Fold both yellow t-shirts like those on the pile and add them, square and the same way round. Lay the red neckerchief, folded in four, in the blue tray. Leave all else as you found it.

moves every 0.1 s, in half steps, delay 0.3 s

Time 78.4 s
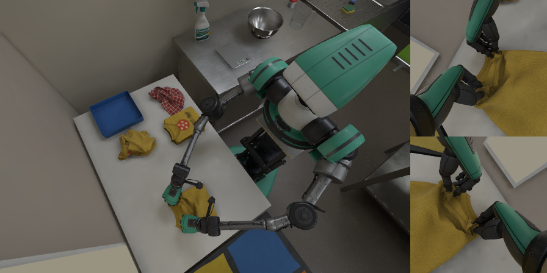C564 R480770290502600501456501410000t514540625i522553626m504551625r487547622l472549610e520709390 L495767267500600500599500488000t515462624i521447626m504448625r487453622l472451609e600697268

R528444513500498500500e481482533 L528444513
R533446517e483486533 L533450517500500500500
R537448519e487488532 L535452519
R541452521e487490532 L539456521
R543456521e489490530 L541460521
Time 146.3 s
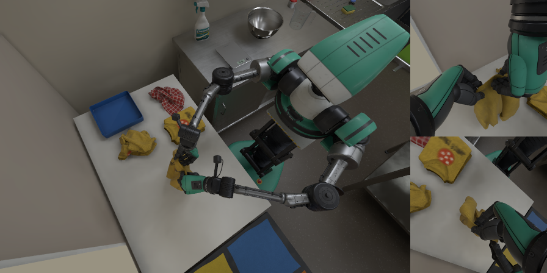C564 R484713326444575466564566539000t520539625i520554626m506548625r488547622l472549609e529675404 L490713310469582549595521525001t513465625i522448626m501449627r488453622l472451609e612681282

hold
hold
hold
hold
hold
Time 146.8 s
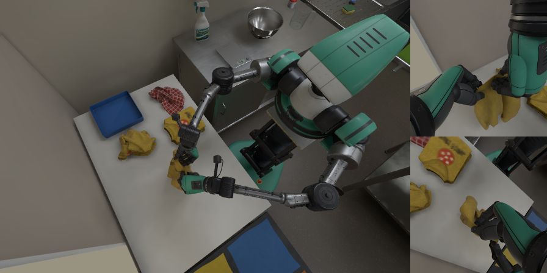C564 R484713326444575466564566539000t520539625i520554626m506548625r488547622l472549609e529675404 L490713310469582549595521525001t513465625i522448626m501449627r488453622l472451609e612681282

hold
hold
hold
hold
hold
hold
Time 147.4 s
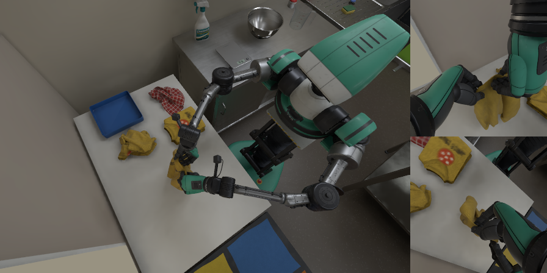C564 R484713326444575466564566539000t520539625i520554626m506548625r488547622l472549609e529675404 L490713310469582549595521525001t513465625i522448626m501449627r488453622l472451609e612681282

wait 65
R500512500 L502510500498498502500
R502528500 L504524502
R502544502e494514506 L508540504498496504500
R504552506 L510546506498494506500
R510550508 L516544507498496508500
R514542510 L522536511498498506500
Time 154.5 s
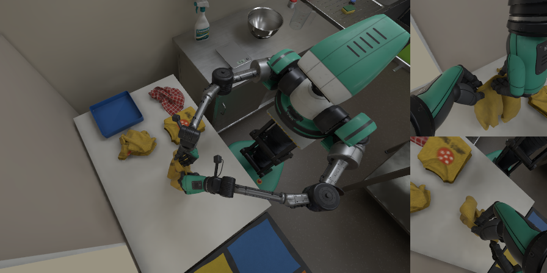C564 R484717326443575466564566539000t520539625i520554626m506548625r488547622l472549609e529677405 L490716311468582547594522526001t513465625i522448626m501449627r488453622l472451609e613683281

R525534515500500502500 L531532517498498506500e525500483
R535530523 L539528523498500506500
R543528529498500502500 L547524528498500506500
R549524532498500502500 L551524530498500504500
R553524534498500502500 L551522532498500506500
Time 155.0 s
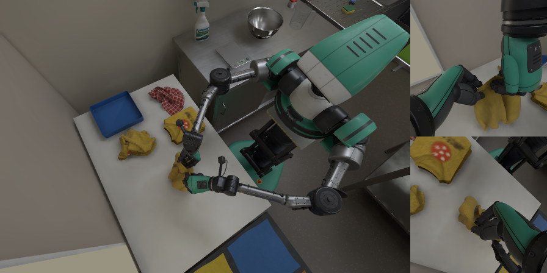C564 R488729328443574466563567539000t520539625i520554626m506548625r488547622l472549609e526682412 L495727313461581545592528528001t513465625i522448626m501449627r488453622l472451609e619685277

R555524534498500502500 L551522532
R551528532498500502500e497512542 L551526530498500504500
R547530528e499510536 L547528528498500504500
R543534527500500502500e499510530 L543530527500502504500
R539536527500500502500 L539534525500502504500
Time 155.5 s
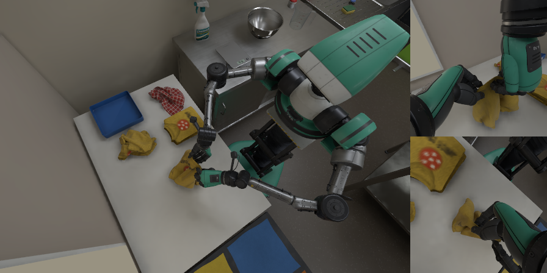C564 R500735336441572464562569537000t520539625i520554626m506548625r488547622l472549609e525686423 L507733321458580543590533528001t513464625i522447626m501449627r488453622l472451609e628694274

R539536525498500502500 L539534525
R539536523498500502500 L539536523500500502500
R539538525498500502500 L539538523500500502500
R537538525498500502500 L537540523500500502500
R535540523 L535538523500500502500e528530509
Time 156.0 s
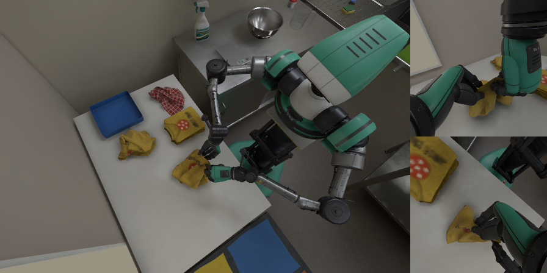C564 R512744344439570463560572536000t520539625i520554626m506548625r488547622l472549609e525691433 L519742328455579542589536527001t514464625i522447626m501449627r488453622l472451609e638707274

R535540521500500502500 L535538523500500502500e528528509
R535540523498500504500 L535538521500500502500
R537542523 L537542521500500502500
R535542521498500502500 L535540521498500504500
R533544521 L533540521
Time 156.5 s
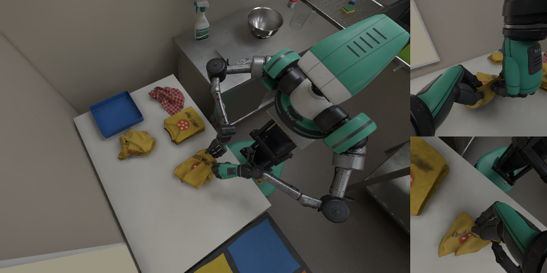C564 R521755350437568462558573535000t520539625i520554626m506548625r488547622l472549609e526695439 L528752334454578542588538528001t514464625i522447626m501449627r488453622l472451609e646716277

R529540519500500502500 L529536519500500502500
R525534515498500502500 L525532515500500502500
R518526511 L518526511
R512520510 L514518508500500502500
L508508504
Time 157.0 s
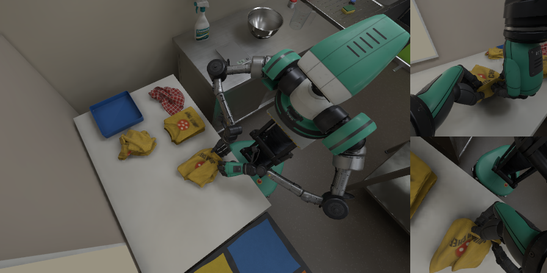C564 R529765355436566461556575534000t520539625i520554626m506548625r488547622l472549609e528700442 L536763339452577541587540527001t514464625i522447626m501449627r488453622l472451609e653724282

R502504502 L502502500
hold
hold
hold
hold
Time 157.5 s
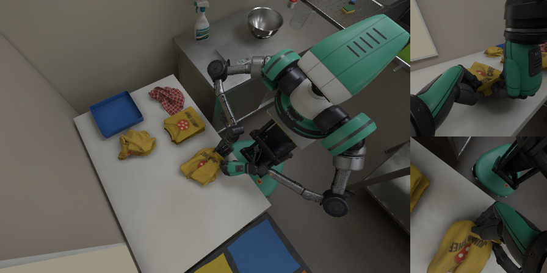C564 R532769357436565460556576534000t520539625i520554626m506548625r488547622l472549609e528701443 L538766340451577541587541527001t514464625i522447626m501449627r488453622l472451609e655726283

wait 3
Rt499530485i499481492m499494496r499502500l499502500
R500498500t497512494i500495497m499506499r499511501l499507501
Rt495491499i500511500m499513500r499520501l499519501
R500498500t495483500i499515500m499517501r500520500l500521500
Rt497481500i500517499m499515500r501513499l501511499
Rt499489500i500509499m500511501l501507499
Rt500497500i500503499
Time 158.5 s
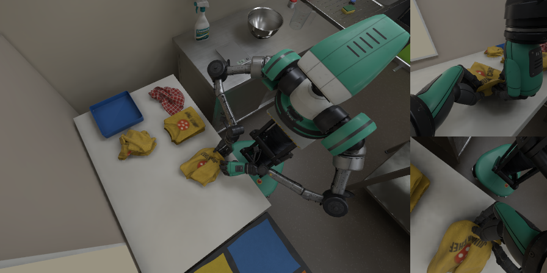C564 R532769357436565460556576534007t516536624i521559626m504558624r487562622l471562610e528701443 L538766340451577541587541527001t514464625i522448626m501449627r488453622l472451609e655726283

Rr500501500
R500498500t500501500
R500496500t500501500
R500494500
hold
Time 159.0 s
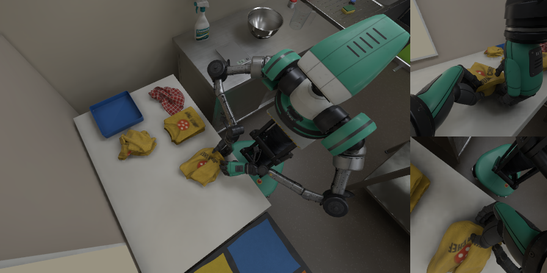C564 R532769357436565460556576534034t515522624i521571625m504571626r488571621l472573609e528701443 L538766340451577541587541527001t514464625i522448626m501449627r488453622l472451609e655726283

R502496500
R502494500
R500494500
hold
hold
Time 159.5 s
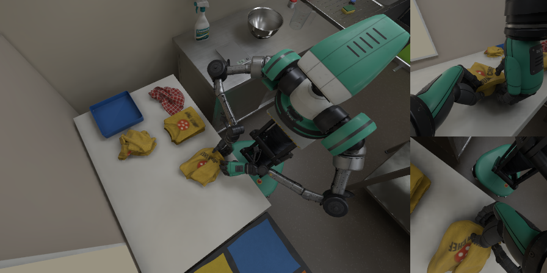C564 R532768357436565460556576534034t515523624i521571625m504571626r488571621l472573609e528701443 L538766340451577541587541527001t514464625i522448626m501449627r488453622l472451609e655726283

R510492510
R521482519500502500500
R521470525500506500500
R511462528502512498500
R495460528504522494500
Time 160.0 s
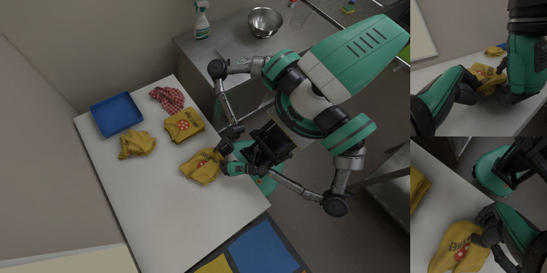C564 R534766359435565461556576533034t515523624i521571625m504571626r487571621l472573609e528700445 L538766340451577541587541527001t514464625i522448626m501449627r488453622l472451609e655726283

R483460525504530490500
R477462523504534488500
R475464521506534488500
R477470517504534488500
R480478513502534488500
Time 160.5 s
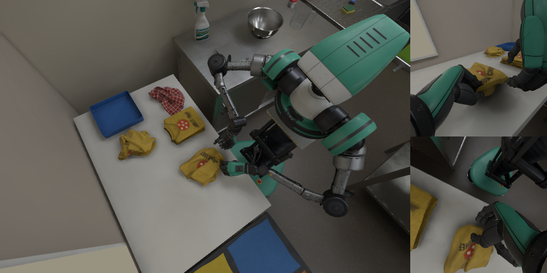C564 R532756366433571476567571523034t515523624i521571625m504571626r487571621l472573609e528696449 L538766340451577541587541527001t514464625i522448626m501449627r488453622l472451609e655726283

R480484509500534488500
R480486505498534488500
R482488503498534486500
R482490503496534486500e500492504
R482490501496532486500
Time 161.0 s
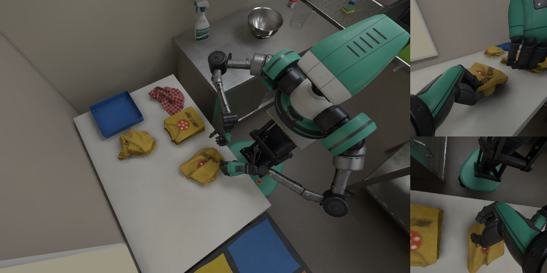C564 R526750370438578497578562501034t515523624i521571625m504571626r487571621l472573609e528694451 L538766340451577541587541527001t514464625i522448626m501449627r488453622l472451609e655726283

R482490501496532486500
R482490501496532486500
R482492501496534486500
R482492499496534486500
R484494499496532486500
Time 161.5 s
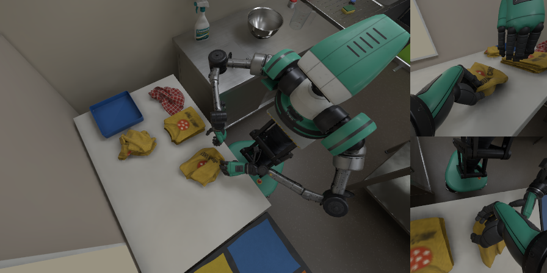C564 R522748371451586512582551474034t515523624i521571625m504571626r487571621l472573609e528693452 L538766340451577541587541527001t514464625i522448626m501449627r488453622l472451609e655726283

R484494497496532486500
R486496496496532486500
R486496496494532486500
R488498496492532488500
R490500496488532490500
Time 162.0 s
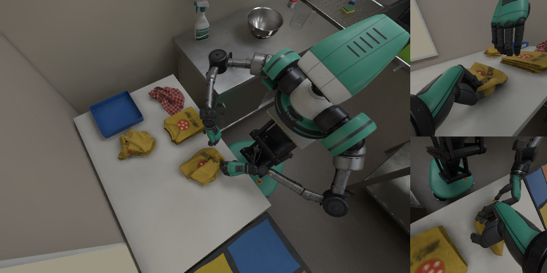C564 R519747370466592520577540450034t515523624i521571625m504571626r487571621l472573609e528693452 L538766340451577541587541527001t514464625i522448626m501449627r488453622l472451609e655726283

R492502496484530491500
R492502496482530493500
R492504494482530493500
R496508492482530493500
R498510492482530493500
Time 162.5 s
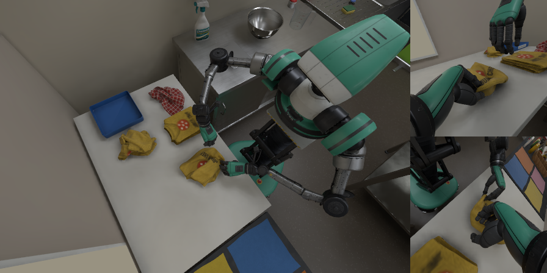C564 R516747369483597517561524424034t515523624i521571625m504571626r487571621l472573609e530694458 L538766340451577541587541527001t514464625i522448626m501449627r488453622l472451609e655726283

R496510490480530493500
R498512488480530493500
R500516488482530493500e513498526
R500516488482530493500
R502516486482530493500
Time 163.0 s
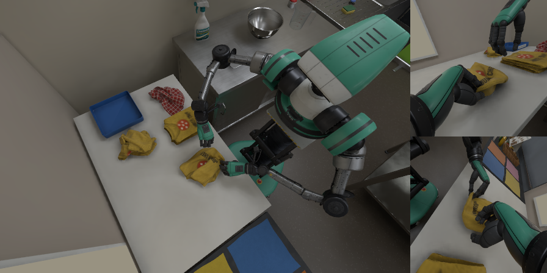C564 R515750366493600504538506408034t515523624i521571625m504571626r487571621l472573609e534696465 L538766340451577541587541527001t514464625i522448626m501449627r488453622l472451609e655726283

R502518486482530493500
R504518486484528493500
R504516488486524494500
R502512490488518496500
R502510494492512496500
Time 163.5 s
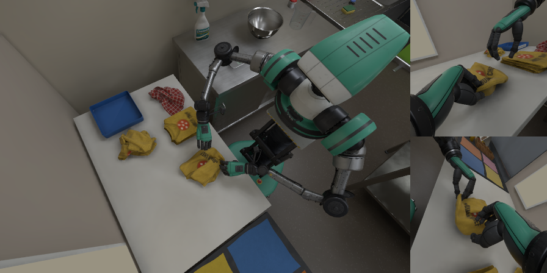C564 R516754362499600491514491401034t515523624i521571625m504571626r487571621l472573609e536696469 L538766340451577541587541527001t514464625i522448626m501449627r488453622l472451609e655726283

R502506496496506498500
hold
hold
hold
hold
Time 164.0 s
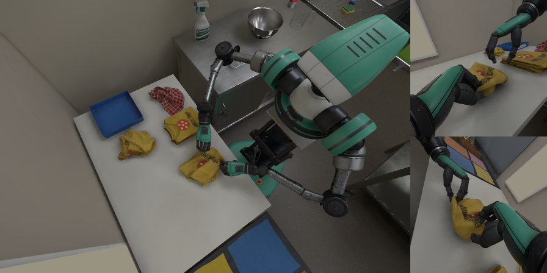C564 R516757360501599483502483401034t515523624i521571625m504571626r487571621l472573609e538697471 L538766340451577541587541527001t514464625i522448626m501449627r488453622l472451609e655726283

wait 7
R500506502500502500500m500499500r500499500l500499500
R500512504502504500500t500503500i500499500
R500520504502506500500t501508499i500497500m500497499
R502526504502508500500t500501500i500499500m500499500
R502530504504508500500t500498500
R502530502504508500500
R500530500502506500500
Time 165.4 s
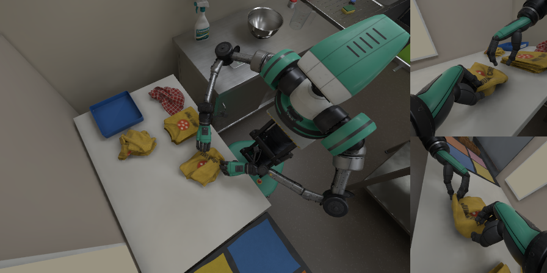C564 R517761361500599484497484401027t516527624i521569625m504569625r488571621l472572609e538698472 L538766340451577541587541527001t514464625i522448626m501449627r488453622l472451609e655726283

R500528500
R500526502
R500524502
R500518500
R500510500
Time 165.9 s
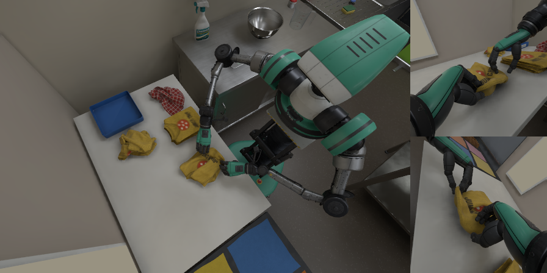C564 R517769361500599486493486401031t515524624i521570625m504570625r488570621l472572609e539700470 L538766340451577541587541527001t514464625i522448626m501449627r488453622l472451609e655726283

R500506500
hold
hold
hold
hold
